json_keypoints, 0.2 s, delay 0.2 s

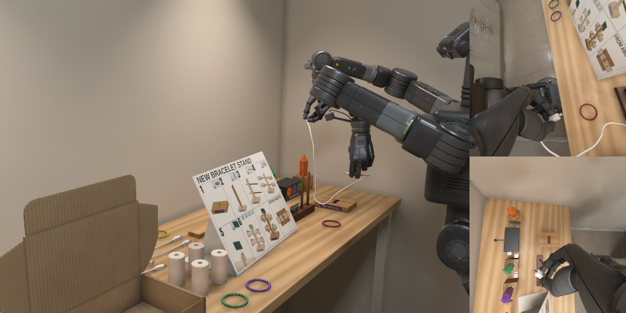R 580 -231 365, 41 42 -81, -47 -66 -58, 4, tips 14 37 124, 24 57 126, 6 54 125, -10 43 56, -22 41 51. L 335 -85 217, 16 -46 -88, 36 -80 48, 6, tips 15 -35 124, 25 -56 125, 6 -56 125, -10 -43 56, -22 -42 51. Base. Camera -165 1416 604, 53 -82 -22, -84 -55 1
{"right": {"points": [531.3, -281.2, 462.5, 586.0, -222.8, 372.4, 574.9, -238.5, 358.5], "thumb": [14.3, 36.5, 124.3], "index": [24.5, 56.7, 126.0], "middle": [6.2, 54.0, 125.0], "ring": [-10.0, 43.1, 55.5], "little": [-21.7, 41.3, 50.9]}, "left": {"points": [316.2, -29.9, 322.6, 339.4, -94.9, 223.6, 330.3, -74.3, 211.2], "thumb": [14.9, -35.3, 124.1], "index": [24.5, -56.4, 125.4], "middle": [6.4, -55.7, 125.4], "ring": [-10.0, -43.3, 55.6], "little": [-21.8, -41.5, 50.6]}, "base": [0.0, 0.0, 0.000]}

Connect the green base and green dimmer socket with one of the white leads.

{"right": {"points": [525.6, -281.3, 464.7, 579.8, -224.1, 373.7, 570.5, -237.3, 362.0], "thumb": [17.3, 51.7, 119.3], "index": [22.3, 47.0, 122.1], "middle": [5.7, 47.4, 121.7], "ring": [-10.0, 42.7, 55.7], "little": [-21.3, 41.3, 50.9]}, "left": {"points": [311.1, -30.0, 324.3, 333.8, -92.7, 224.0, 326.7, -76.7, 214.4], "thumb": [16.6, -48.5, 119.8], "index": [22.1, -49.6, 123.1], "middle": [5.8, -49.5, 122.3], "ring": [-10.1, -43.5, 55.5], "little": [-21.1, -40.7, 51.3]}, "base": [20.2, 2.0, -0.039]}
